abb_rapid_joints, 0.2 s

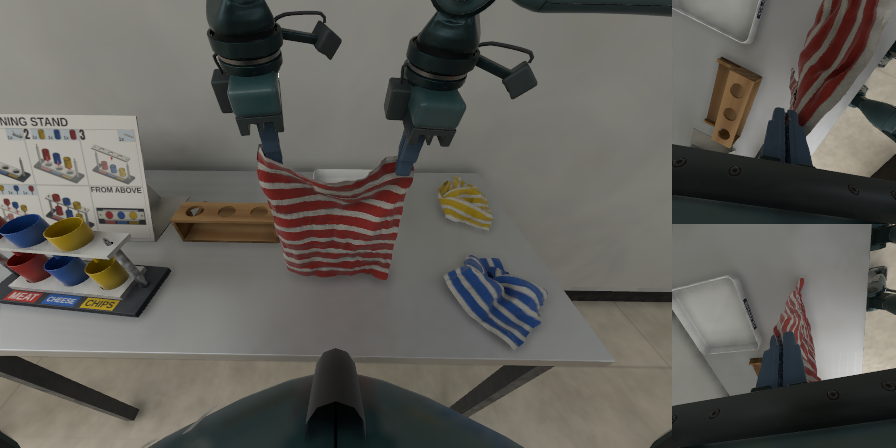R joints 127 32 -104 102 114 -83 -23, 443 -100 288, 17 6 -98, -98 2 -17, 2. L joints 147 20 -128 99 132 -71 157, 446 89 301, 19 1 -98, -97 -17 -19, 2. Torso joints 395. Base. Head 0 43. Camera 112 0 478, 73 0 -68, 0 -100 0
T_ROB_R: MoveAbsJ [127.2,32.4,-104.2,102.4,113.7,-83.3,-22.7], vmax, fine, tool0;
T_ROB_R: g_MoveTo 1.8;
T_ROB_L: MoveAbsJ [146.6,19.8,-127.7,99.1,131.6,-70.6,157.0], vmax, fine, tool0;
T_ROB_L: g_MoveTo 1.7;
Set_torso [394.9];
Set_base [0.0,0.0,0.0];
Set_head [-0.1,43.0];

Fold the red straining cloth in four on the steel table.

T_ROB_R: MoveAbsJ [127.6,31.2,-104.6,101.7,113.4,-85.0,-23.0], vmax, fine, tool0;
T_ROB_R: g_MoveTo 0.3;
T_ROB_L: MoveAbsJ [146.6,20.1,-128.5,99.8,132.0,-69.7,160.2], vmax, fine, tool0;
T_ROB_L: g_MoveTo 0.0;
